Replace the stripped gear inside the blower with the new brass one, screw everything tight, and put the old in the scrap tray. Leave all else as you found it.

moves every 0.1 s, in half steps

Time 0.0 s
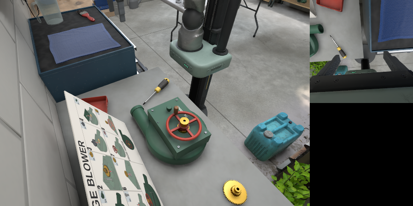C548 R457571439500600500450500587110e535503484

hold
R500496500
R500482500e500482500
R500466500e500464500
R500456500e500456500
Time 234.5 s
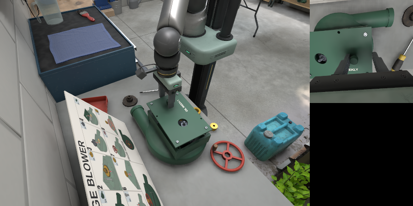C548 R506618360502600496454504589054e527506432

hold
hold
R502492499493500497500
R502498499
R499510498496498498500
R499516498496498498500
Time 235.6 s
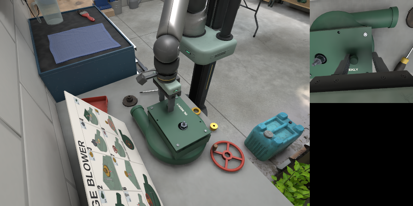C548 R506623360502600496452505588054e526508430

hold
hold
R502494499493498497500
R503498498
R502500499496498498500
R502500499
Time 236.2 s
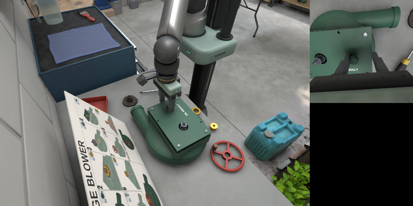C548 R506624360502600495451505587054e525509430

R500498500
R500498500
hold
hold
hold
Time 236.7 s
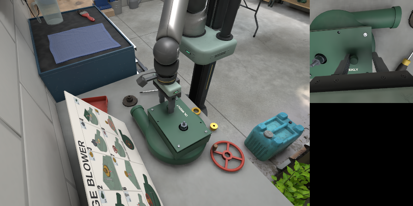C548 R506625359503600495451506587054e525509429

hold
R502496499
R502498499
R502500499
R500502500
hold
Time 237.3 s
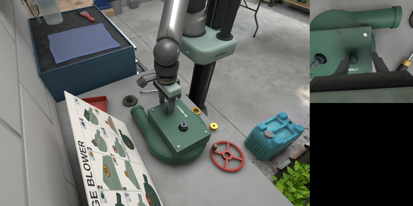C548 R506626359502600495451505587054e525510429

hold
R502502499499500498513
R502500499
hold
hold
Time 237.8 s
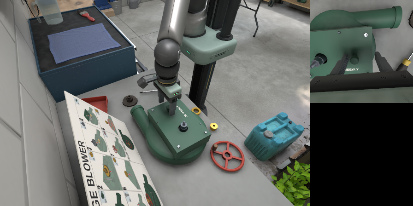C548 R506626359502600496451505587067e525510428

hold
hold
hold
hold
R500490500
R500476500
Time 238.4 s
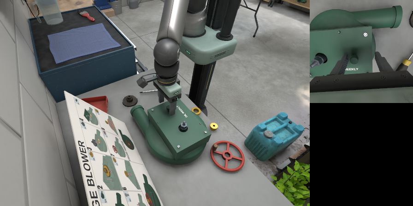C548 R506625359503600495451505587067e525509429

R500462500
R501456502
R500460500
R500472500
R500486500
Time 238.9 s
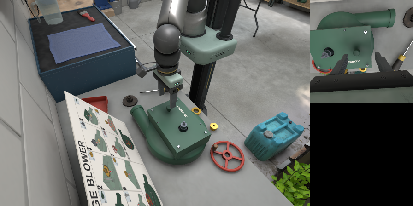C548 R506615359503600495451506587067e527505433

hold
hold
R490486499497502502500
R477476500491506505493
R447494501479516508500
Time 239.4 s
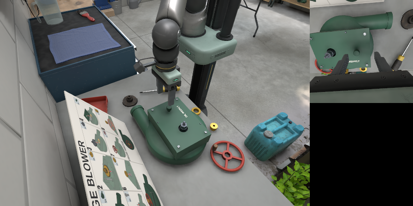C548 R504612359501600492453507588060e527503435

R417518498466526513495
R401530498461530516500
R402530500459532517496
R410528505458530516500
R422522509457528514500
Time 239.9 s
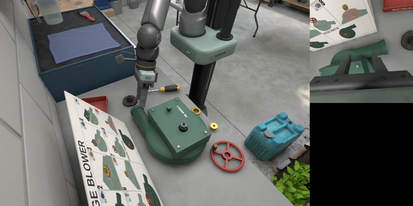C548 R479619359481590460475535590051e520502439

R446510518454524513500
R470500527454522513500
R493490539454520513500
R512486547456518517500
R535482558465516523500
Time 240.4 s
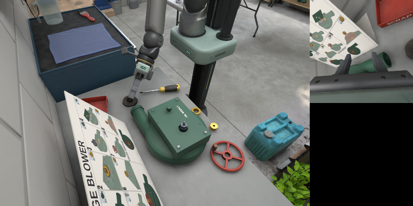C548 R472619368459562433485568572051e510501447

R553484569476518530500
R558494575492522537500
R558510577508524542500
R556522571524524544500
R555532565533524543500
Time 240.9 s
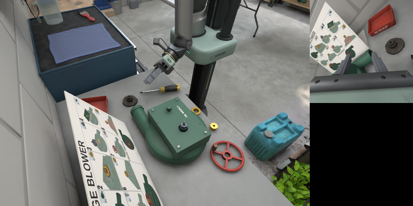C548 R488618388429541442475562574051e524505434

R555542558536524541500
R558548554537526539500
R563552551537526539500
R568556548535524540500
R571558549534524538500
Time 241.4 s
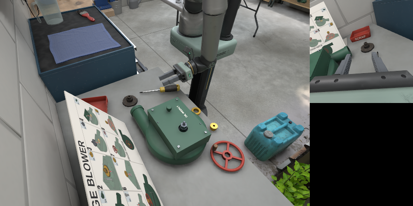C548 R504631404407524472478523595051e545528411

R569554545532522534500
R553542534525518527500
R534528522516512519500
R516514511508506509500
hold
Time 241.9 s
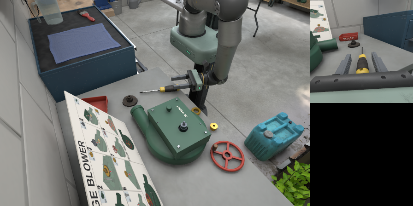C548 R516641412401506489489500599051e558550403

hold
R500500500
R500502500
R500514500
R500528500
R500534500
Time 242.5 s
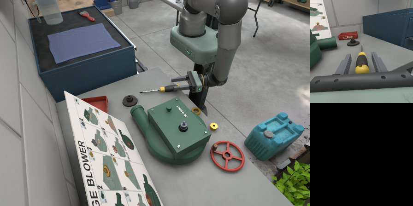C548 R516644412401506489489500599051e558553402

R500532500
R500524500
R500516500
hold
hold
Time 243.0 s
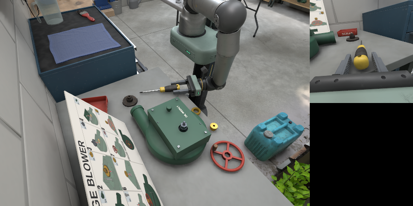C548 R516650412401506489489500599051e559559401

R500500500500500500460
R500500500500500500460
R500500500500500500467
hold
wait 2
R500484500
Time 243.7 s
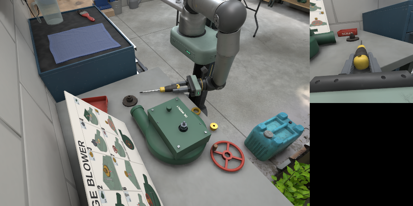C548 R516649412401506489489500599032e559559401

R498466497500498500500
R491452489499496498500
R484444477499490498500e480436514
R473434458499482498500
R462426441500476496500
